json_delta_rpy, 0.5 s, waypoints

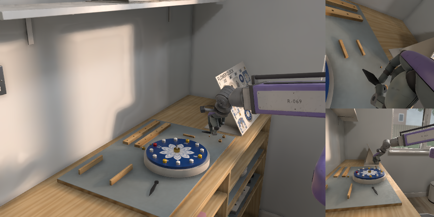R 594 -222 74, 0 0 -100, 63 -78 0, 0, tips 18 38 104, 19 56 103, 7 33 77, -8 29 70, -17 31 62. Base. Camera 69 958 650, 52 -79 -34, -83 -55 1

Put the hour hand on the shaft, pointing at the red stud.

{"arm": {"position": {"x": 43.5, "y": 117.8, "z": 35.7}, "rotation": {"roll": -0.1, "pitch": 0.3, "yaw": -21.0}, "thumb": {"thumb_x": 0.0, "thumb_y": 4.0, "thumb_z": -1.7}, "index": {"index_x": 1.1, "index_y": -4.0, "index_z": -1.9}, "middle": {"middle_x": 0.0, "middle_y": -0.4, "middle_z": -2.5}, "ring": {"ring_x": 0.0, "ring_y": 0.0, "ring_z": -3.0}, "little": {"little_x": 0.9, "little_y": -0.1, "little_z": -0.7}}, "base": {"forward": -0.1, "left": 0.0, "turn_left": 0.0}}
